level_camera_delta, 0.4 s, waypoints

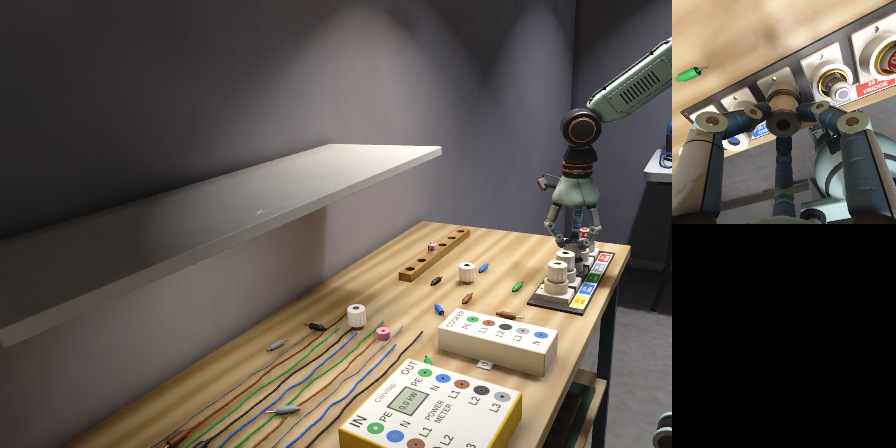R 492 425 1073, -1 100 0, 100 1 -4, 30, tips 0 -23 147, 19 11 146, -20 12 146. Base. Camera 514, -3 30 95, 100 9 0

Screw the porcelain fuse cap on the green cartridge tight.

R501499499500470500510t500494500i505502501m495503500 B500500500
